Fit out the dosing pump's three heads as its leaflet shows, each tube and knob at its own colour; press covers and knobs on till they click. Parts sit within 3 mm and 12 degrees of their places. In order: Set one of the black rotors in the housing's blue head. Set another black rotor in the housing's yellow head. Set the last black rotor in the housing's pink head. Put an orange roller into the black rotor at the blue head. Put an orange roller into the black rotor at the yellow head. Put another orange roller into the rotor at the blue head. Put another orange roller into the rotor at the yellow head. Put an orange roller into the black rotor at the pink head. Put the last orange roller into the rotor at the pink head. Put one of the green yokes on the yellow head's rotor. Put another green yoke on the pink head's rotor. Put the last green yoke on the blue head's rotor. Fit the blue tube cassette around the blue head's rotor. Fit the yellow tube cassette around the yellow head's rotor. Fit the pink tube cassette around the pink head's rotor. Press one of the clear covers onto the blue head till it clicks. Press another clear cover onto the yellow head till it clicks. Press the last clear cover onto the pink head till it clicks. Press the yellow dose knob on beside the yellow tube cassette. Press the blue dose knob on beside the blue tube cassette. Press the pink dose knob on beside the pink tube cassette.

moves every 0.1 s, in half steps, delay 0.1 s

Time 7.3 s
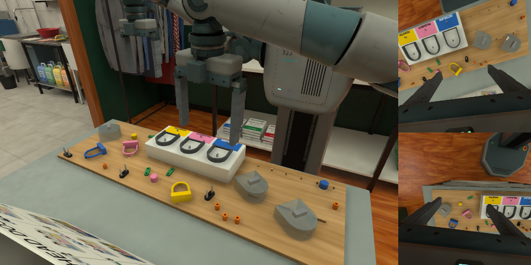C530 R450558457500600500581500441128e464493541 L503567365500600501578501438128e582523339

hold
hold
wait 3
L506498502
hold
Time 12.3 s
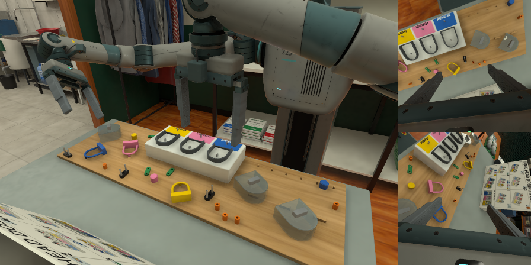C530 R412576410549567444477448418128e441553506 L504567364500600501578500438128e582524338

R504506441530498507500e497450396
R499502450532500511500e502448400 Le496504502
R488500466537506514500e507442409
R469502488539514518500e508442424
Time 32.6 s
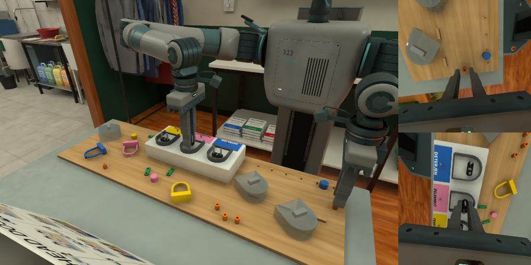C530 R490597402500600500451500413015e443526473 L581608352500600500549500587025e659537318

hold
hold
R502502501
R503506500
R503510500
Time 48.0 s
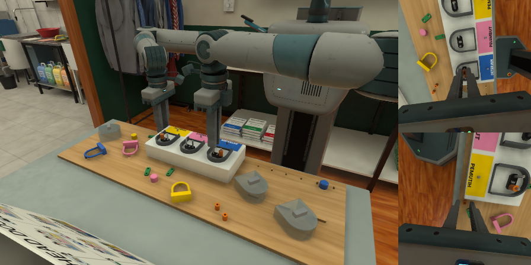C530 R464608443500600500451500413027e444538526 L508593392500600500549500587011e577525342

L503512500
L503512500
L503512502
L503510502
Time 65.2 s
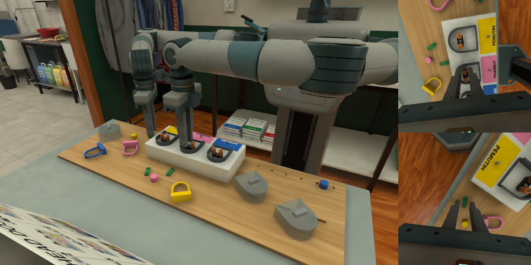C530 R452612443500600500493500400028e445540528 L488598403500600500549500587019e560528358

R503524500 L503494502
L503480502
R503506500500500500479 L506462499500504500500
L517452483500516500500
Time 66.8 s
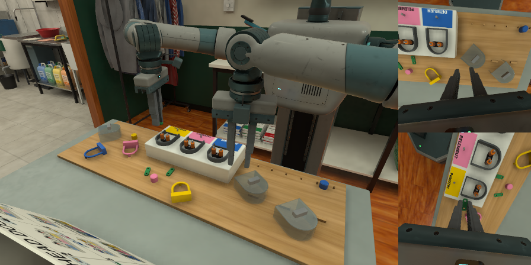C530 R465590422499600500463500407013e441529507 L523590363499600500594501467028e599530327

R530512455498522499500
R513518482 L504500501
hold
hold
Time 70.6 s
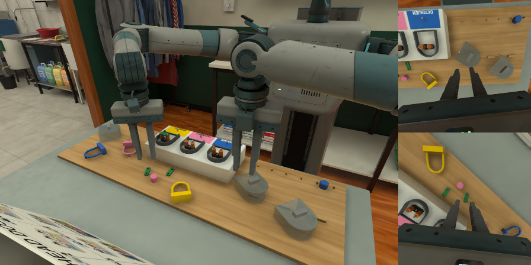C530 R457606391501600501400501501028e442531475 L525592361500600500591500459028e602532326

hold
R503508500
hold
hold
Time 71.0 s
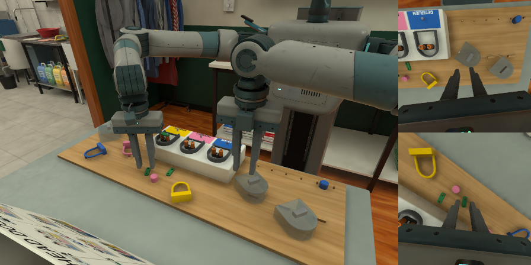C530 R457610391500600500400500504028e442533474 L525591361500600500591500459028e602532326

hold
R502508501
R503518502e501502496
R503526502e500510493
R503524500e500510493
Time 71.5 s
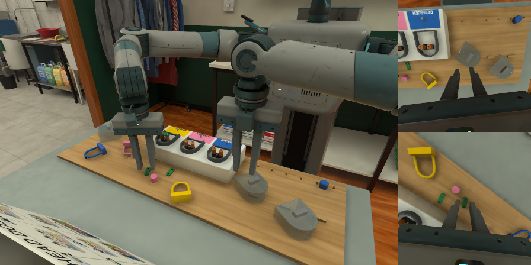C530 R457612391500600500400500504028e442533474 L525592361500600500591500460028e602532326

R503516500
R503506500499500502478
hold
hold
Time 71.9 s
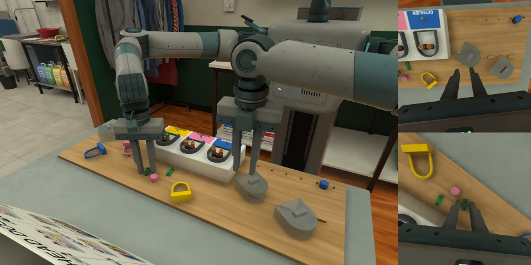C530 R457615391500600500400500504013e442534474 L525592361500600500591500459028e602532326

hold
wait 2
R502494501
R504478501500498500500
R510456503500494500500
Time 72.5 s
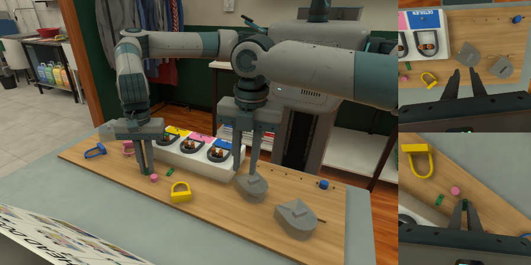C530 R457614391500600500400500504013e442534474 L525592361500600500591500459028e602532326

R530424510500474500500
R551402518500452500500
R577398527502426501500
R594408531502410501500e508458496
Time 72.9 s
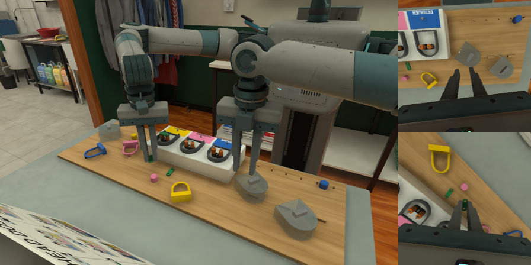C530 R463602393500600499401500485014e442530476 L525592361500600500591500459028e602532326

R604426534503400500500e509462491
R606444535503398500500e507468490
R600464533503404500500
R586484528501416498500
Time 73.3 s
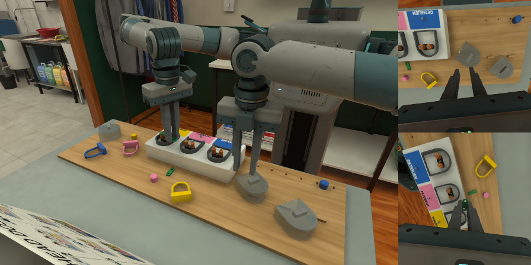C530 R482589399499600499431499427013e444521475 L525591361500600500591500460028e602532326

R562506520501442498500
R536520512501466498500
R518520506
hold
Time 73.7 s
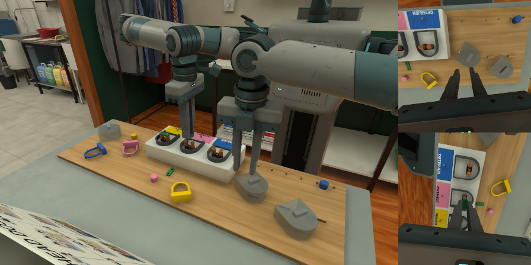C530 R490591402500600500453500412013e444522473 L525592361500600500591500459028e602532326

hold
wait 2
R503502500
R503506500
R503510500
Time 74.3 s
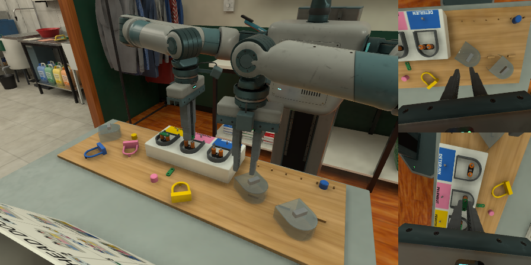C530 R490592402500600500454500411013e444524473 L525592361500600500591500459028e602532326

R503510500
R503510500
R503508500
R503508502
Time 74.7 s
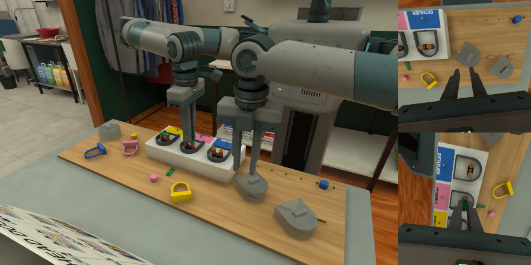C530 R490594402500600500454500411013e444524473 L525592361500600500591500459028e602532326

R502508501
R502506501
hold
hold
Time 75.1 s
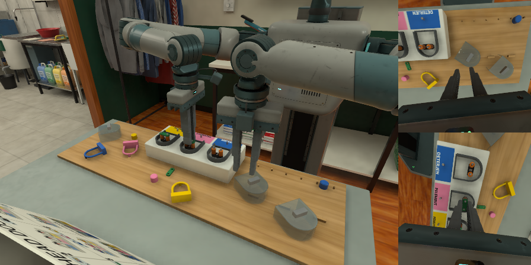C530 R490596402500600500454500411013e443526473 L525592361500600500591500459028e602532326

hold
R504498501500500500510
R504498501500500500507
hold
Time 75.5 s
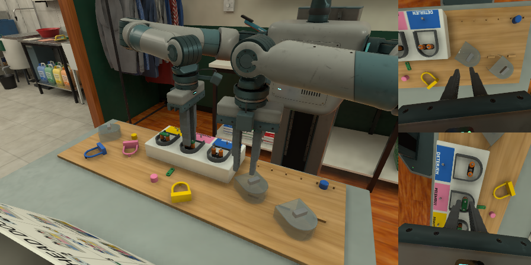C530 R490596402500600500454500411022e443526473 L525592361500600500591500459028e602532326

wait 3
R502486501
R499468502
R478450506500516500500
R442442515500544500500e497474545
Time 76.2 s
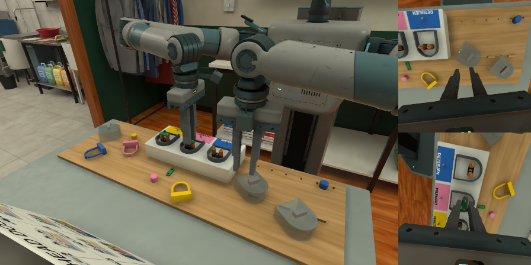C530 R490593402500600500454500411020e444524474 L525592361500600500591500459028e602532326

R402450525500572500509e492482571 L494500505
R372470533500592500500e490496585 L477504515
R356492538500604500516e491512580 L449512532
R348508538500608500500e493516574 L419518550
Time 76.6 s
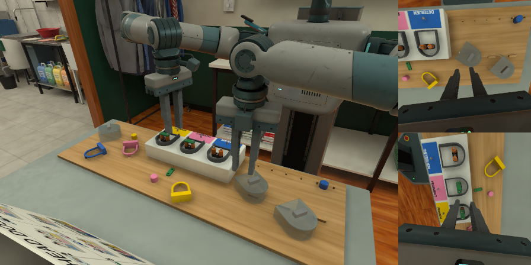C530 R473585406500600500420500440042e442522488 L523592363500600500591500460028e598533328

R347520539502610501516 L395526562
R347528539500608503500 L382530570
R348536538500608503506 L378534572
R351544537500608503500 L375536572
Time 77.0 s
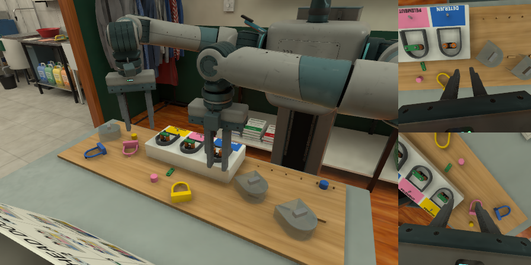C530 R445589413501600500400501502066e441526499 L504597373501600500591499460028e578535339

R357552536500604503500 L378540572
R364560534500598503500e496526505 L383546568
R387564529500582503500e497524498 L403546558499500504500
R421560519500558503500 L430544541
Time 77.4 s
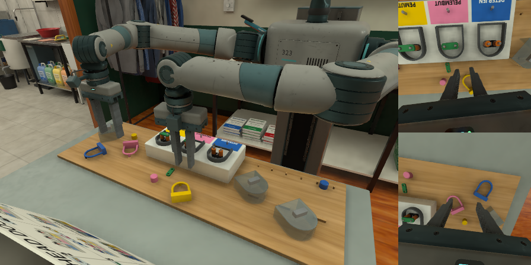C530 R420599419501600500421501561066e441531501 L482605385502600500591499459028e560540357

R459544509500532503500 L461532523
R483522503499514504500
R498506499 L498504503
hold
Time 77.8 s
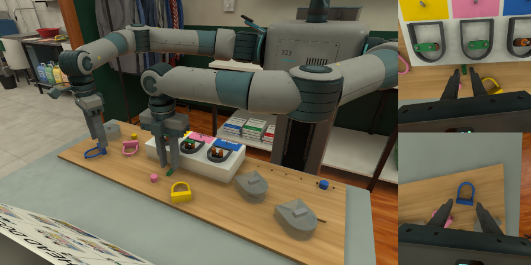C530 R412606421501600500434501575066e440533501 L475610389501600500591500459028e556542362

hold
hold
L503508500
L503518500
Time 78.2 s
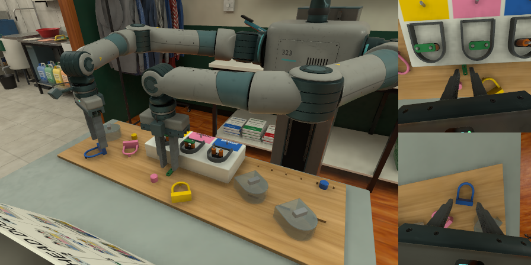C530 R411606421500600500435500576066e440533501 L475610390500600500591500459028e556543362

L504526501
L503524502
L502516501
L502506501500500500479
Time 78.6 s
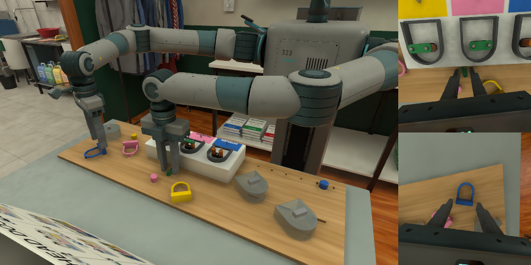C530 R411606421500600500435500576066e440533501 L475615390500600500591500459028e556545362

hold
hold
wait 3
L503492500
L504474501
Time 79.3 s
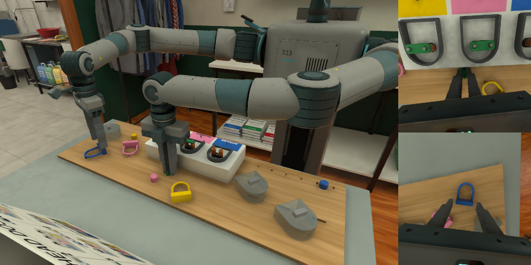C530 R412606421500600500435500576066e440533501 L475615390500600500591500459013e556545362

L506446499499498502500
L514404501500488500500
L527372500500472500500
L550360502500446500500
